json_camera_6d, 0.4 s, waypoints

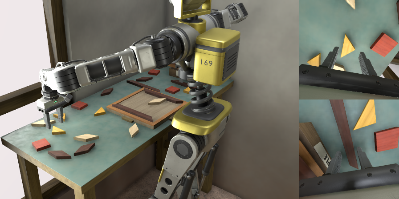R 189 -113 1896, -1 89 45, -67 33 -67, 40. L -394 97 1437, -1 90 44, -59 35 -73, 54. Base. Camera 782, 1 -89 -45
{"right": {"position": [0.189, -0.113, 1.896], "rotation": [0.745, 0.307, -0.593, -0.667, 0.327, -0.669], "gripper": 0.040}, "left": {"position": [-0.394, 0.097, 1.437], "rotation": [0.810, 0.267, -0.522, -0.586, 0.352, -0.730], "gripper": 0.054}, "base": [0.000, 0.000, 0.000]}

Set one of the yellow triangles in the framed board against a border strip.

{"right": {"position": [0.189, -0.097, 1.902], "rotation": [0.745, 0.306, -0.592, -0.667, 0.328, -0.670], "gripper": 0.040}, "left": {"position": [-0.394, 0.097, 1.437], "rotation": [0.810, 0.267, -0.522, -0.586, 0.352, -0.730], "gripper": 0.054}, "base": [0.000, 0.000, 0.000]}
